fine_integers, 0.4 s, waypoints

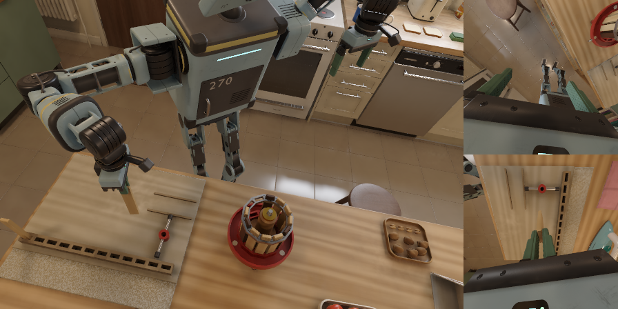R 345 -484 307, 1 0 -100, 89 -45 0, 9. L 352 251 495, 0 0 -100, 0 -100 0, 110. Base. Camera 799 -477 986, -49 36 -79, 50 86 9
34489,-48427,30693,26733,16443,65,898,35181,25060,49482,-31408,-19,10,11000,0,0,0

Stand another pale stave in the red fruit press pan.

40254,-35285,34614,25834,17873,30,0,35176,25074,49484,-31417,-19,6,11000,1,-4,3
